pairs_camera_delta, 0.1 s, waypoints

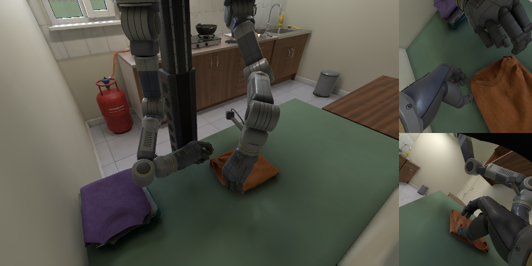R 20 86 686, 64 30 71, 57 -80 -17, 30, tips 15 24 125, 24 69 125, 6 69 125, -10 40 66, -22 39 60. L 129 145 585, 36 59 72, 77 -62 13, 30, tips 15 -24 124, 21 -69 125, 4 -69 125, -13 -70 122, -27 -72 110. Base. Camera 1354, -2 -79 -61

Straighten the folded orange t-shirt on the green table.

R: position x=-11 y=-9 z=-15 rotation rx=-3.9 ry=-3.4 rz=+7.5 grip=-1 thumb thumb_x=+0 thumb_y=+0 thumb_z=+0 index index_x=+0 index_y=+0 index_z=+0 middle middle_x=+0 middle_y=-1 middle_z=+0 ring ring_x=+0 ring_y=+1 ring_z=-1 little little_x=+0 little_y=-1 little_z=+0 | L: position x=+6 y=-16 z=-8 rotation rx=-3.0 ry=-3.3 rz=+3.7 grip=+1 thumb thumb_x=+0 thumb_y=+0 thumb_z=+0 index index_x=+0 index_y=+0 index_z=+0 middle middle_x=+0 middle_y=+0 middle_z=+0 ring ring_x=+0 ring_y=+0 ring_z=+0 little little_x=+0 little_y=+0 little_z=+0 | base forward=+0 left=+0 turn_left=+0.0
